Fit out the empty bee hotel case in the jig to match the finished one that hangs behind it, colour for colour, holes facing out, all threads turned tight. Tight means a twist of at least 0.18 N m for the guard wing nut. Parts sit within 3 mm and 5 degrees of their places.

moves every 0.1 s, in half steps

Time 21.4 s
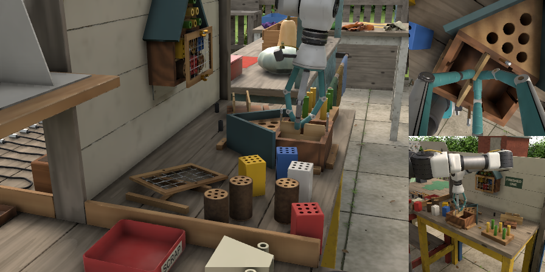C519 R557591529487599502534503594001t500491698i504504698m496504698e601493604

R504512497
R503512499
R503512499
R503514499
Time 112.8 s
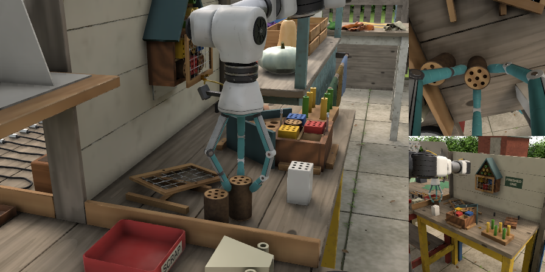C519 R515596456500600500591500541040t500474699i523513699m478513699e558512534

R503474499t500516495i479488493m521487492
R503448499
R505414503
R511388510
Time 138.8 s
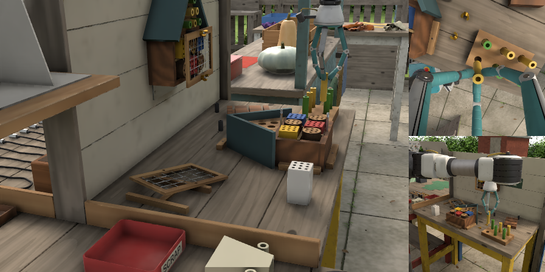C519 R588571589499600500550500586014t500488699i513508699m489506699e673494617

R431414422501486498500e390512515
R406454396501482498500
R393478383500480500500
R388492378500480500500
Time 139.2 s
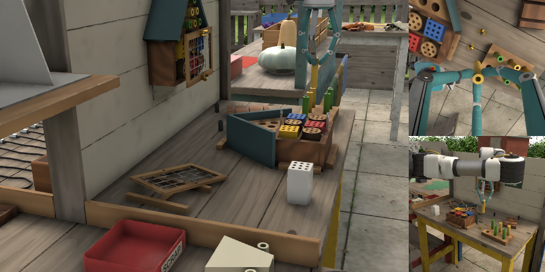C519 R576560576500600500543500590014t500488699i513508699m489506699e652496619

R389496376500480500500
R392498376500480500500e327522466
R392500376500478500500e337516456
R393504378499478502500
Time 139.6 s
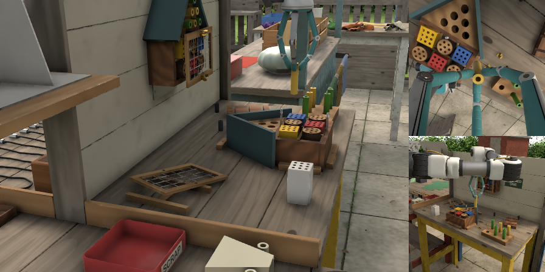C519 R560560559501600500535500594014t500488699i513508699m489506699e623500615

R399516384499480502500
R422544408499484502500t500511496i482491493
R448572439
R477580471
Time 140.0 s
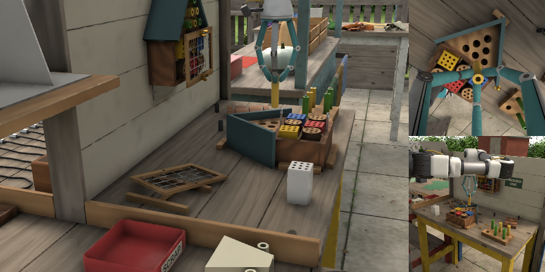C519 R544566542501600500524500597014t500488699i512508699m489506699e604503606

R493568488
R500542496m518491492
hold
hold
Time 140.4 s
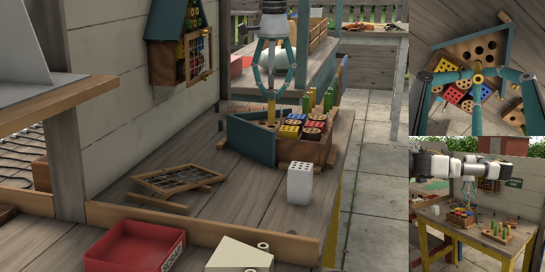C519 R542575540500600500523500597014t500488699i512508699m489507699e603506605

hold
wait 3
R504498497
R505498498
hold
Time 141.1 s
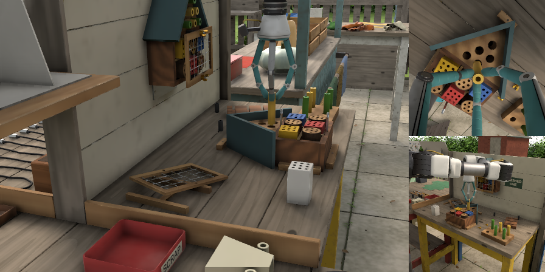C519 R543575540500600500523500597014t500488699i512508699m489507699e603506605

hold
hold
hold
R502500496502500501500
R504502497504500502500
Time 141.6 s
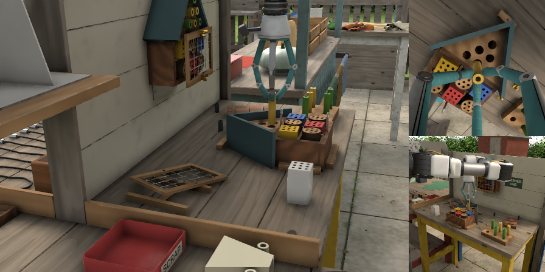C519 R543575540500600500523500597014t500488699i512508699m489507699e603506605

R504508497
R504510497
R504512497
R502512496
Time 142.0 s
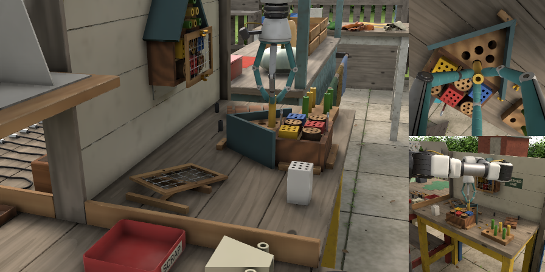C519 R543577540499600501523499597014t500488699i512508699m489507699e603506605

R502514496
R501514498
R503514499
R503514499
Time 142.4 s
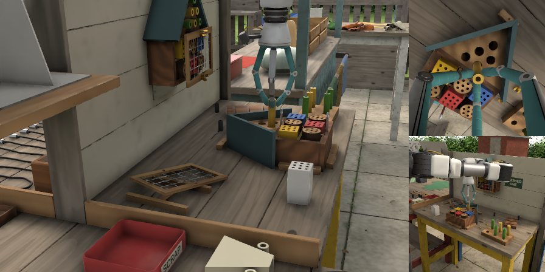C519 R543580540499600501523499597014t500488699i512508699m489507699e603507605

R503512499
R503512499
R501512498
R502514496
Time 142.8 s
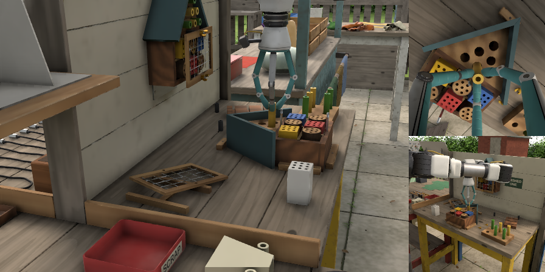C519 R543582541499600501523499597014t500488699i512508699m489507699e603508605

R502514496
R502514496
R504512497
R503512499
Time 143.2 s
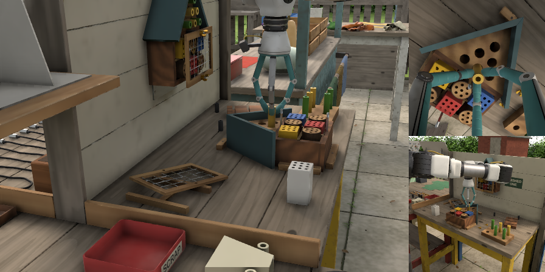C519 R543585540499600501523499597014t500488699i512508699m489507699e603509605

R503512499
R503514499t500510497i481492493m518492493
R503514499
R502514496
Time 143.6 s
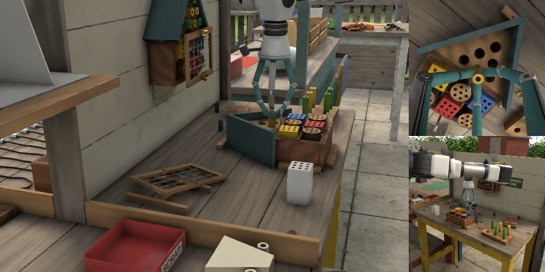C519 R543587540499600501523499597014t500488699i512508699m489507699e603509605

R502512496
R502512496
R503514499
R503514499
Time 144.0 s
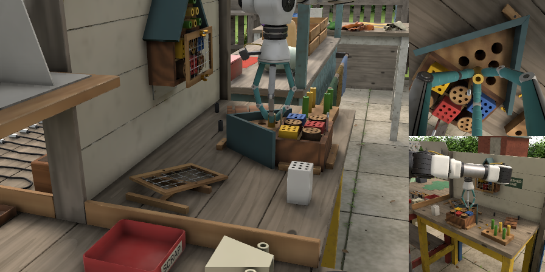C519 R543590540499600501523499597014t500488699i512508699m489507699e603510605

R503514499
R503512499
R502512496
R502512496
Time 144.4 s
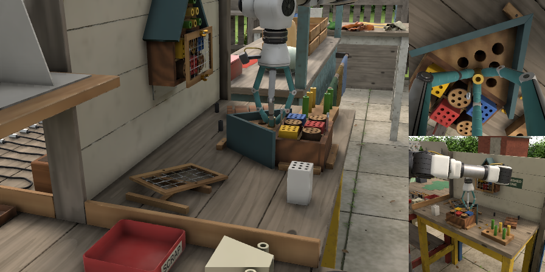C519 R543592540499600501523499597014t500488699i512508699m489507699e603511605

hold
R503498499
hold
hold
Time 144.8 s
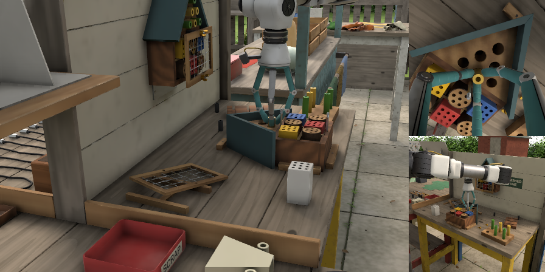C519 R543592540499600501523499597014t500489699i512508699m489507699e603511605

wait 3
Rt500507498i486493495m514493495
Rt500503499i495498498m505498498
Rt500499500i501500500m499500500
Rt500499500i501501500m499501500
Rt500498500i501501500m499501500
Rt500498500i502501500m498501500
Rt500497500i502501500m498501500
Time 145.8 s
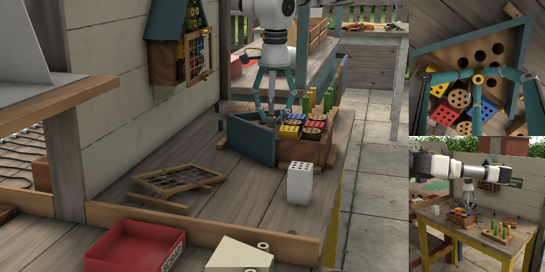C519 R543592540499600501523499597019t500486699i515510699m486508699e603511605

Rt500497500m498501500
R501492498t500497500i500499500
R502472496i500499500
R504444500m499500500
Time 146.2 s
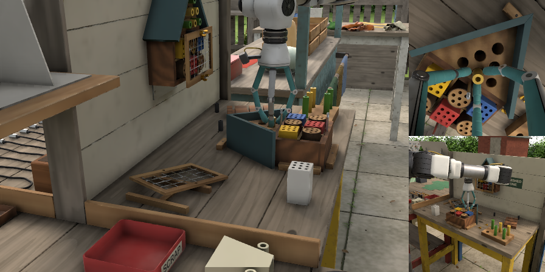C519 R543591540499600501523499597024t500482699i516509699m485509699e603511605

R513414515
R526398537500498500500
R546410574500496500500
R565436608500496500500
